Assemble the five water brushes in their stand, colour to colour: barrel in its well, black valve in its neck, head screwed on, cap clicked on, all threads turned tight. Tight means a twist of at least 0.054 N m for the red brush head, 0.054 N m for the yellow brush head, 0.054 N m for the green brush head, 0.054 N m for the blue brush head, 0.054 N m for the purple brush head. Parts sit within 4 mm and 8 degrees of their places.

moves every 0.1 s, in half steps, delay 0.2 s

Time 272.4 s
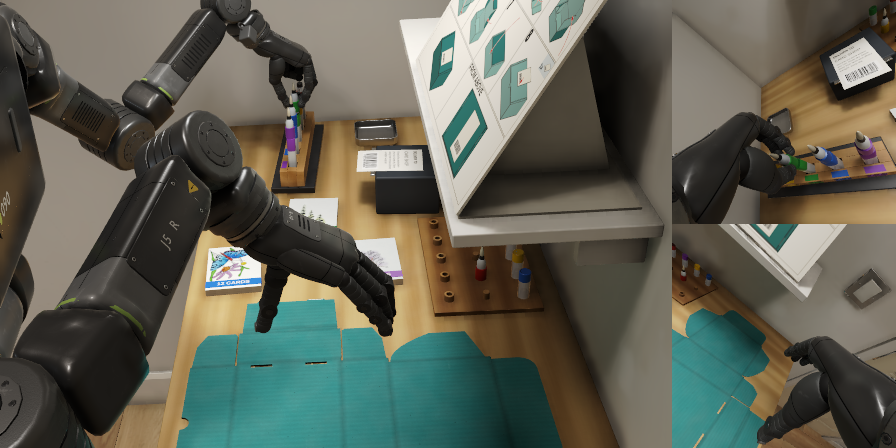C532 R494630424500600500600500509096t515488623i521606624m504606625r487607622l472604602e449593345 L476664628500600500401500483009t515466624i524441626m506442625r490458556l478458551e406650576

L500498500500602500500t501488496
L500498500500596500500t500493498i499504499m500502499
L500498500500584500500t500499500i499500500m499500500
L498496499500556500500t500501500i500499500m500499500
L498494499500510500500t500502500i500498500m500498500
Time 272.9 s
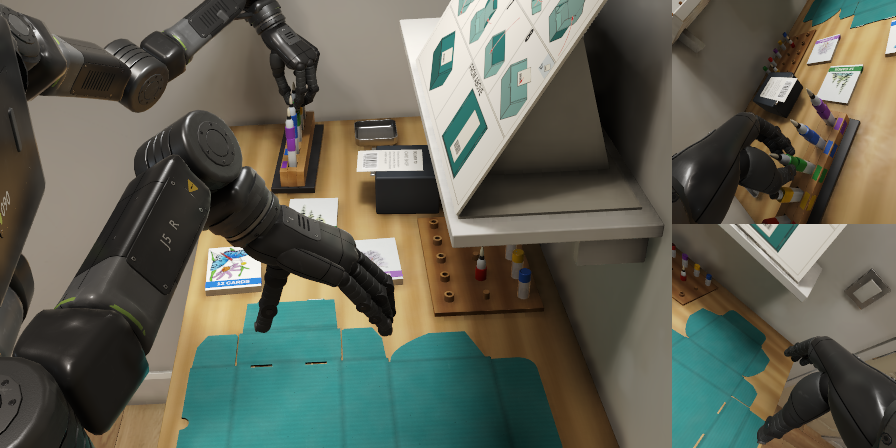C532 R494630424500600500600500509096t515488623i521606624m504606625r487607622l472604602e449593345 L477664628500600500426500567009t515466624i524441626m506442625r490457556l478458551e415629589

L498494499500470500500t500502500i500498500m500497500
L497496497500440500500t500503500i500497500m500497500e450574485
L497496497500420500500t500505500i500494500m500494500r500501502l500501501
L497498497500404500500r500503504l501502505
L499498496500394500500r500502506l500501503e452590453
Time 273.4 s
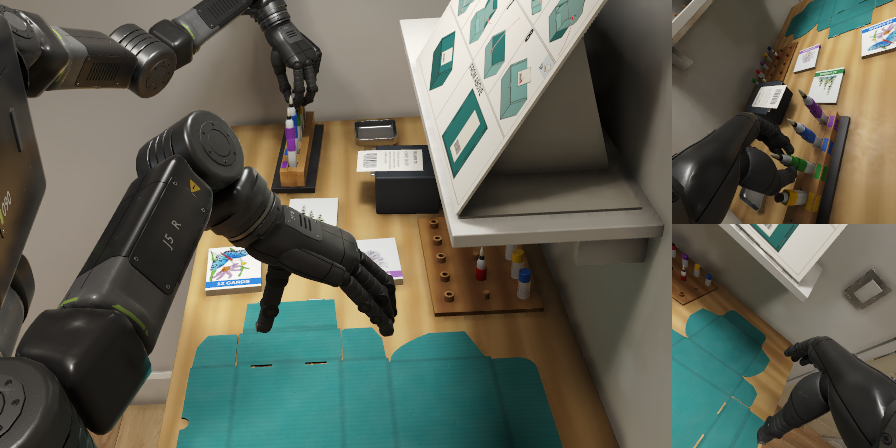C532 R494630425500600500600500509096t515488623i521606624m504606625r487607622l472604602e449593345 L477663628500600500427500568015t515469624i524438626m506438625r490457556l478458551e415628589

L499498496499388498500r500501504l501502505
L501496496499388498500l500501504
L501496496500388500500r500500502e503554443
L501496498500390500500r500500502
L503496497500388500500r500500502l501500502
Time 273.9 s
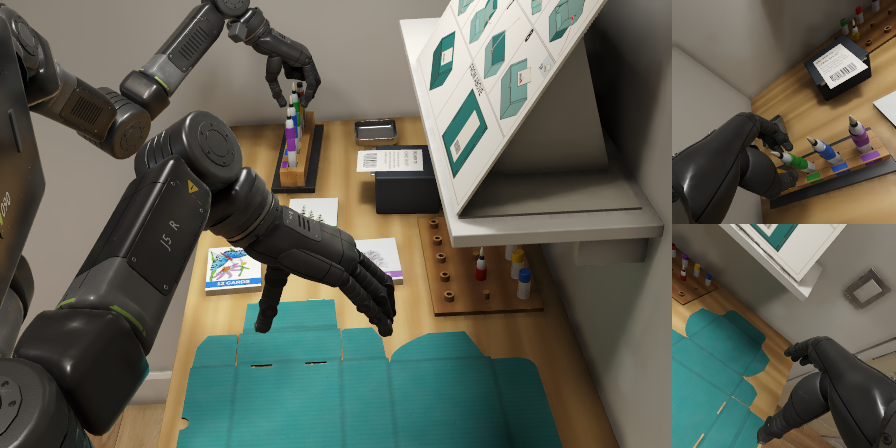C532 R494630424500600500600500509096t515488623i521606624m504606625r487607622l472604602e449593345 L476663628500600500404500472024t515473624i524433626m506434625r490459562l478461558e405652574

L503496497501388502500r500500502l501500501
L505496496501390502500r500500502
L505496496501396502500t500495500i500507499m501504500
L503496497501408502500
L503496497501430502500t500495500i500506500m500504500
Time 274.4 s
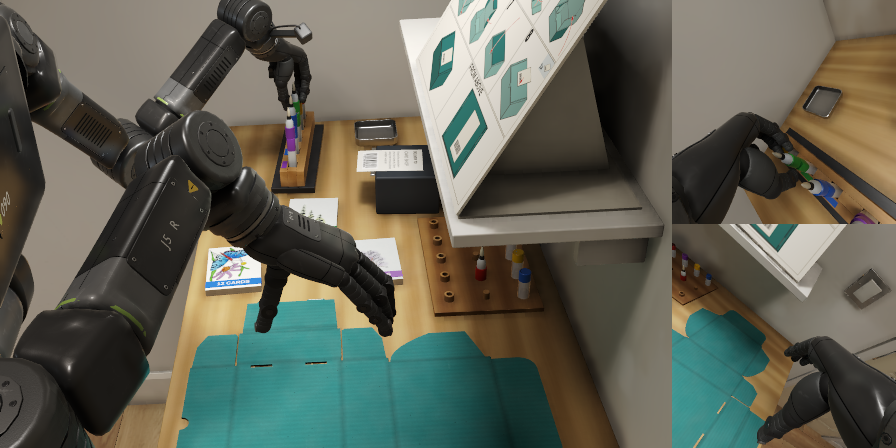C532 R494630424500600500600500509096t515488623i521606624m504606625r487607622l472604602e449593345 L476663628501600500463500407025t515473624i524433626m506434625r490460565l479461559e414656565

L501498498501466502500t500496500i500504500m500505500
Lt500497499i500501500m500501500
L499498498500500500500t501490497i499504498m500504498r500500499l500500498
Lt502484494i498507497m499506497r500500497
Lt502483494i498509497m499507497l501500497
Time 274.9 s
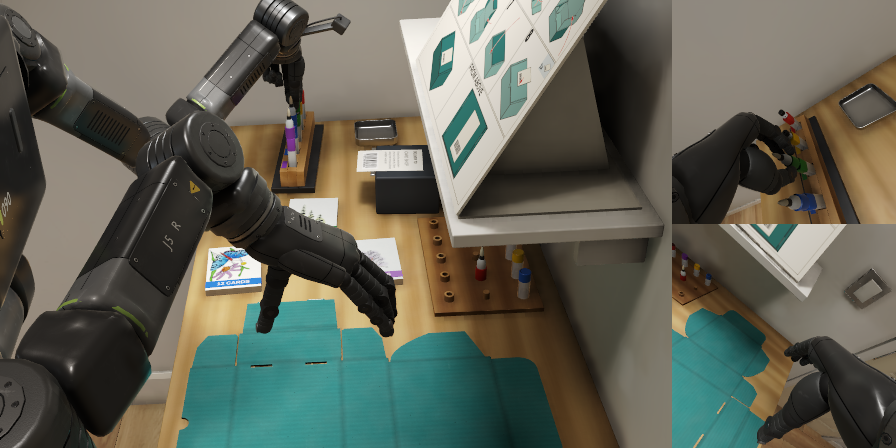C532 R494631424500600500600500509096t515488623i521606624m504606625r487607622l472604602e449593345 L477663628500600500511500401013t515468624i524440626m506440625r490460566l479461559e424653561

Li498510497r500500497
Lt502488496i498509497m500504498r500500497l501499497
Lt502491497i499508497m500502499
L498496499500502500500r500500497l500500498
L498498501500526500500l500500498
